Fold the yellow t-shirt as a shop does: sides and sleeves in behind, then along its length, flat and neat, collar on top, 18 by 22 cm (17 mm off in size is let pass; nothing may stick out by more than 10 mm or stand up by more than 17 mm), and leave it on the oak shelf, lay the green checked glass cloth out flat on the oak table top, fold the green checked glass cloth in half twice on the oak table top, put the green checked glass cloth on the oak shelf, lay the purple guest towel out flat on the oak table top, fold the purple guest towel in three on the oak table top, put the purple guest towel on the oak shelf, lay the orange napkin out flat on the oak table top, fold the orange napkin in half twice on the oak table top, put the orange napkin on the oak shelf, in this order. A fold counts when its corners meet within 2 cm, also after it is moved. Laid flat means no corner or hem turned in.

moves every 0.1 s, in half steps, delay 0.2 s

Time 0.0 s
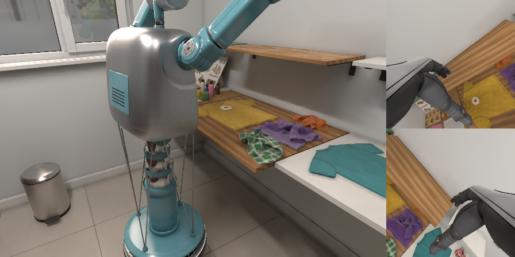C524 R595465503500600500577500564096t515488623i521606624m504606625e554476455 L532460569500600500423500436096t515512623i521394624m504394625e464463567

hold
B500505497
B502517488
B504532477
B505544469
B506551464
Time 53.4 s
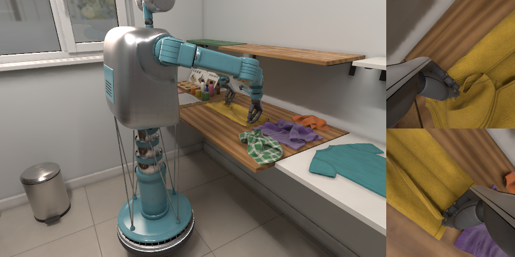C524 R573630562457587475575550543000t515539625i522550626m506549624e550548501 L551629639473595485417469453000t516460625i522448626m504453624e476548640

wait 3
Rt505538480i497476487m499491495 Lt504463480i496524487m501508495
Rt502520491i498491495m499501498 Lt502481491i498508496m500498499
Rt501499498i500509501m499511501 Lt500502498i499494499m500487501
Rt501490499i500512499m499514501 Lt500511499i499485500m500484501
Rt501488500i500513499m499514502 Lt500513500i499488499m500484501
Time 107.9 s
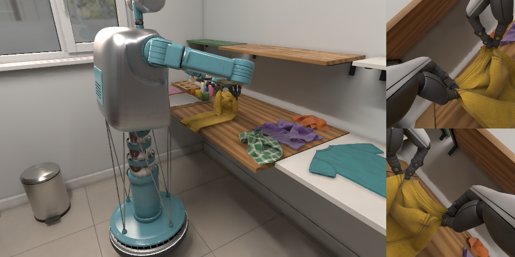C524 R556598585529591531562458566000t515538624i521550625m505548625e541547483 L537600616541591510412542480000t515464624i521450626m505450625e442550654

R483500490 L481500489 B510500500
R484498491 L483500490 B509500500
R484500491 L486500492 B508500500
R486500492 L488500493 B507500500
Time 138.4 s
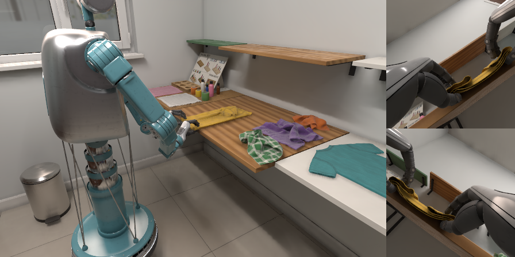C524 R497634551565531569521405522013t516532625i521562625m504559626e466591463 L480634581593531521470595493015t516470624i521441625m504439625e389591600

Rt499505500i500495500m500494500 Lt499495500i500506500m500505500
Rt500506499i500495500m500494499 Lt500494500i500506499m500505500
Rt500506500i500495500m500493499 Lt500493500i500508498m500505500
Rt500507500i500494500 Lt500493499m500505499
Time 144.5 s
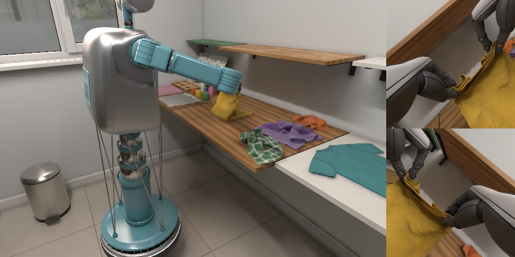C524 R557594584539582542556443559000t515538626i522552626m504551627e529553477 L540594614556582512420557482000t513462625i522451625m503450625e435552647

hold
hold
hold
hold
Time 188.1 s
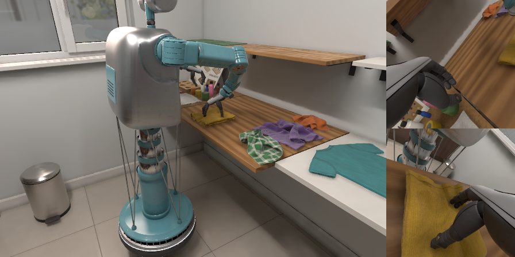C524 R524631587501600500402501522090t517495625i521601626m503600625e544541528 L505598651517598503403517483023t515472624i521433626m504434625e407535671

R479506488t500502500e505508487
R478506486e505506487
R477506485e505506487
R477506485499498502500e505508487
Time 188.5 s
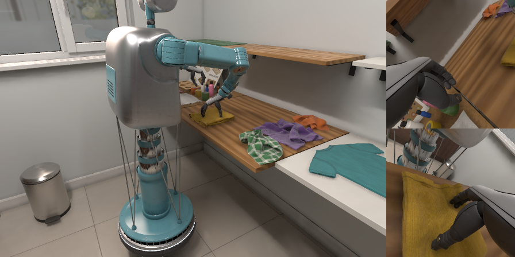C524 R522631586501600500402501522091t514494624i521601626m503599625e545543526 L505598651517598503403517483023t515472624i521433626m504434625e407535671

R477506485e505508487
R476506486e504506489
R476506486e502506488
R477506485e502508488
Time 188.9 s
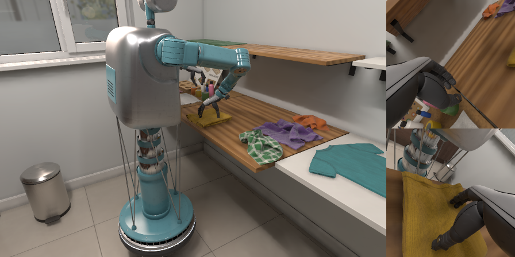C524 R518631583500600500402500521091t514494624i521601626m503599625e547543523 L505598651517598503403517483023t515472624i521433626m504434625e407535671

R477506485
R477506485
R477506485
R477506485e503508490
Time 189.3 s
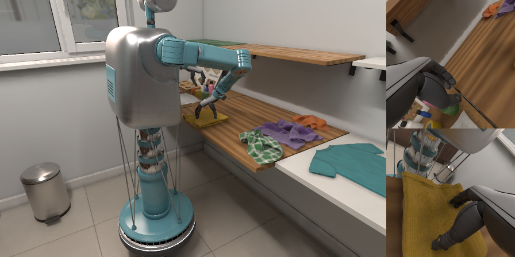C524 R513631581500600500402500521091t514494624i521601626m503599625e547544521 L505598651517598503403517483023t515472624i521433626m504434625e407535671

R477506485e502512488
R477506485e501510489
R477506487e501506494
R481506489
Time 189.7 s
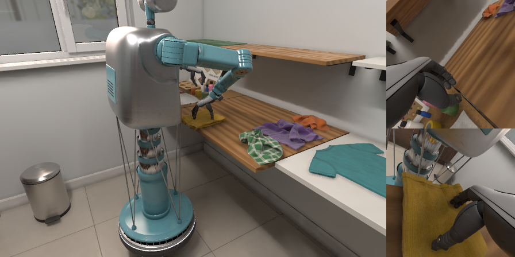C524 R508631578500600500402500521091t514494624i521601626m503599625e548544519 L505598651517598503403517483023t515472624i521433626m504434625e407535671

R487506490
R492506493
hold
hold
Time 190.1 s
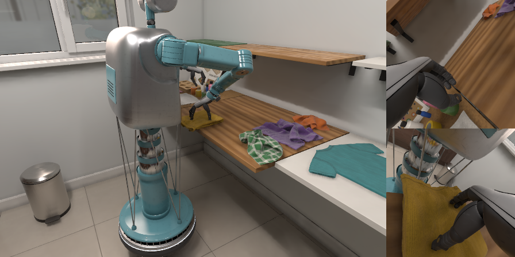C524 R505631576500600500402500521091t514494624i521601626m503599625e549544518 L505598651517598503403517483023t515472624i521433626m504434625e407535671

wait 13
B497500500
B488500500
B475500501
B463500501
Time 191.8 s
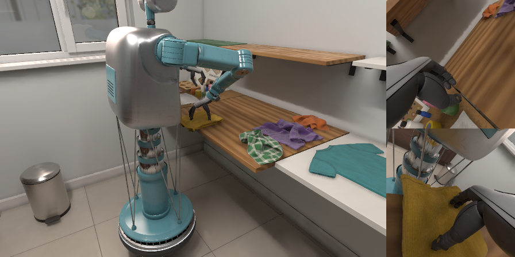C524 R504631576500600500402500521091t514494624i521601626m503599625e548544518 L504598651517598503403517483023t515472624i521433626m504434625e407535671

B452500501
B445500501
Rt502499501m500502500 B440500501
Rt502498501i500501500m500503500 B439500501
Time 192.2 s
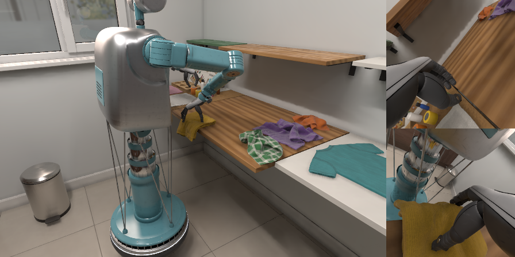C524 R491631569500600500402500521092t513493624i521601626m504600625e535544511 L491598644517599503403517483023t515472624i521433626m504434625e393535664

Rt502498500 B440500501
Rt500499500 B444500501
B451500501
B460500501
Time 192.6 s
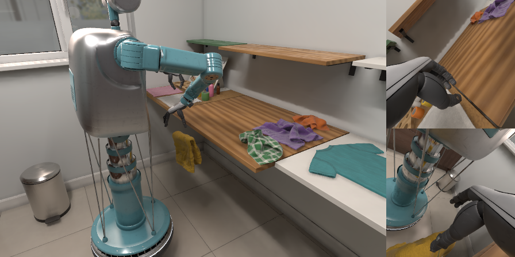C524 R467632555500600500402500520096t515491624i521602625m504602625e512544498 L467598631517598504403517483023t515472624i521433626m504434625e369535650

B471500501
B484500501
hold
hold
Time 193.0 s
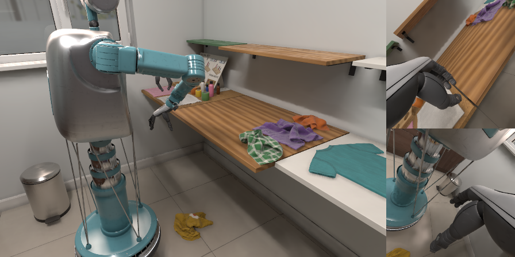C524 R451632546500600500402500520096t515491624i521602625m504603625e495544489 L450598621517598504403518482023t515472624i521433626m504434625e353535641

hold
hold
hold
hold
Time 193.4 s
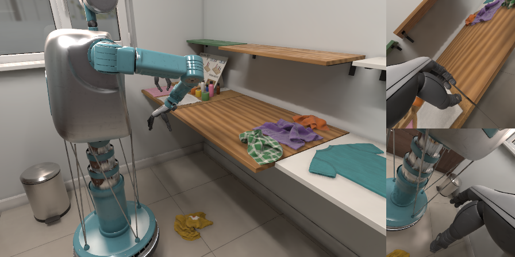C524 R450632546500600500402500520096t515491624i521602625m504603625e495544489 L450598621517598504403517482023t515472624i521433626m504434625e352535640

hold
B500500501
B500500506
B500500513
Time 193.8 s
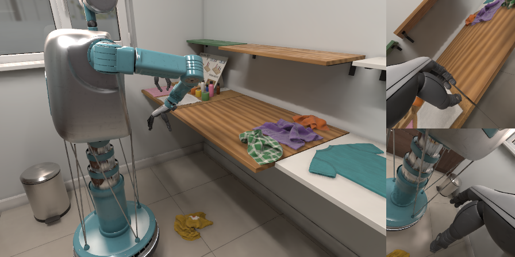C524 R450632546500600500402500520096t515491624i521602625m504603625e495544489 L450598621517598504403517482023t515472624i521433626m504434625e352535640

B500500521
B500500529
B500500536
B500500543
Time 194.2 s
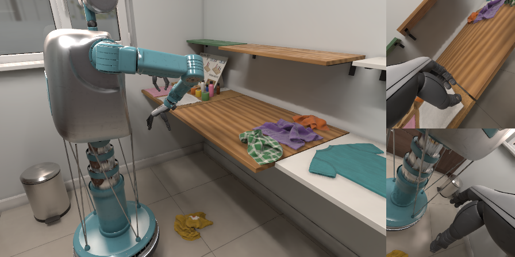C524 R449632548500600500401500516096t515491624i521602625m504603625e495544493 L445598624517598504404517479023t515472624i521433626m504434625e347535639

B500500549
B500500555
B500500561
B500500566
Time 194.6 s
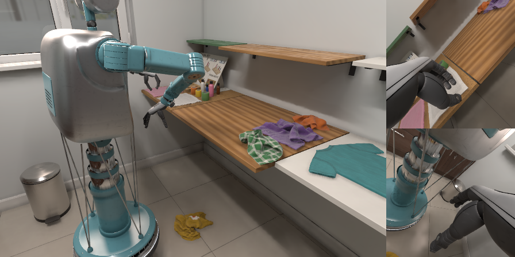C524 R443632556500600500400500503096t515491624i521602625m504603625e496544508 L429598631516598506407517466023t515472624i521433626m504434625e330535634

B500500570
B500500573
B500500576
B500500579
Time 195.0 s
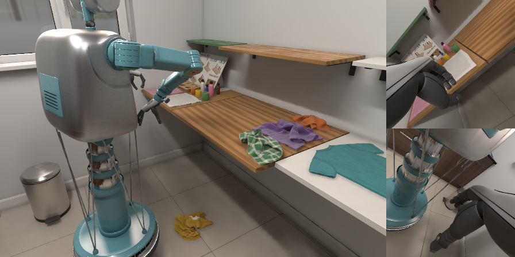C524 R431632568500600500401500483096t515491624i521602625m504603625e493544531 L403598638515598510416517448023t515472624i521433626m504434625e305535621

B500500581
B500500581
B500500581
B500500581
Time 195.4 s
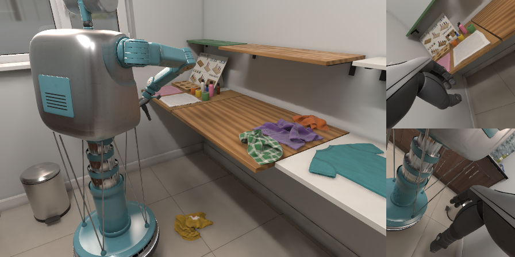C524 R415632578500600500408500460096t515491624i521602625m504603625e484544557 L371598639512598513431517430023t515472624i521433626m504434625e280535599

B500500579
B500500577
B500500574
B500500571
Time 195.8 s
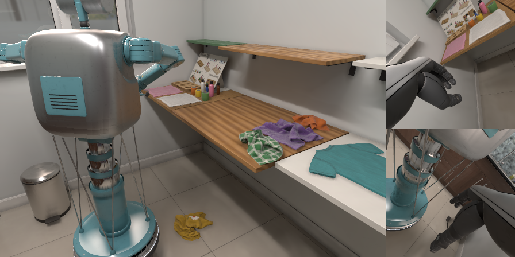C524 R396632584500600500421500438096t515491624i521602625m504603625e468544581 L338598632508598515451517415023t515472624i521433626m504434625e260535570

B500500566
B500500561
B500500556
B500500550
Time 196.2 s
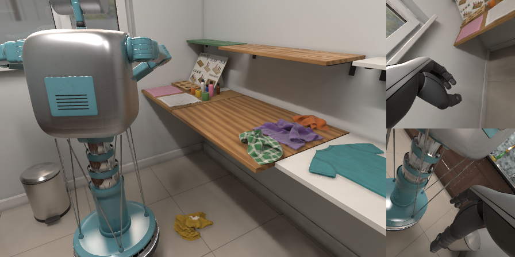C524 R379632585500600500437500423096t515491624i521602625m504603625e450544598 L312598620505598517471517406023t515472624i521433626m504434625e249535542

B500500544
B500500537
B500500529
B500500522
